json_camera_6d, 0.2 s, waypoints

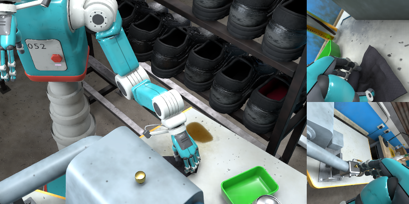R -254 -72 681, -1 69 72, 0 72 -69, 63, tips 10 -8 81, 14 69 82, 3 70 83, -8 70 80, -19 69 68. L 72 156 931, 0 70 71, -56 -59 59, 32, tips 10 -13 82, 14 -54 83, 3 -55 83, -8 -52 80, -18 -54 72. Camera 1550, 1 -69 -72
{"right": {"position": [-0.254, -0.072, 0.681], "rotation": [1.000, 0.008, 0.004, -0.003, 0.721, -0.693], "gripper": 0.063, "thumb": [0.010, -0.008, 0.081], "index": [0.014, 0.069, 0.082], "middle": [0.003, 0.070, 0.083], "ring": [-0.008, 0.070, 0.080], "little": [-0.019, 0.069, 0.068]}, "left": {"position": [0.072, 0.156, 0.931], "rotation": [-0.829, 0.399, -0.392, -0.559, -0.586, 0.586], "gripper": 0.032, "thumb": [0.010, -0.013, 0.082], "index": [0.014, -0.054, 0.083], "middle": [0.003, -0.055, 0.083], "ring": [-0.008, -0.052, 0.080], "little": [-0.018, -0.054, 0.072]}}

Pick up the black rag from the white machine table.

{"right": {"position": [-0.254, -0.072, 0.681], "rotation": [1.000, 0.008, 0.003, -0.003, 0.721, -0.693], "gripper": 0.063, "thumb": [0.010, -0.008, 0.081], "index": [0.014, 0.069, 0.082], "middle": [0.003, 0.070, 0.083], "ring": [-0.008, 0.070, 0.080], "little": [-0.019, 0.069, 0.068]}, "left": {"position": [0.071, 0.159, 0.933], "rotation": [-0.829, 0.399, -0.392, -0.559, -0.587, 0.586], "gripper": 0.029, "thumb": [0.010, -0.013, 0.081], "index": [0.014, -0.051, 0.083], "middle": [0.003, -0.051, 0.083], "ring": [-0.008, -0.046, 0.080], "little": [-0.018, -0.047, 0.072]}}
